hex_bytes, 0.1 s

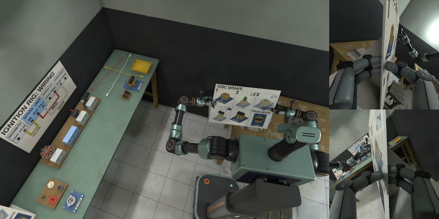R 707 1164 714, -92 13 37, 38 49 78, 0, tips 0 -10 130, 12 7 131, -12 7 131. L 343 1162 768, 99 13 7, 12 -49 -86, 0, tips 0 10 129, 12 -7 130, -12 -7 130. Base. Camera 1433, -1 85 52, 100 1 0

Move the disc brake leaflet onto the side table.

7FF8007FB800800800FFC800800800800800800800800800801802808800800800FFF800800800800800800800800800769731795
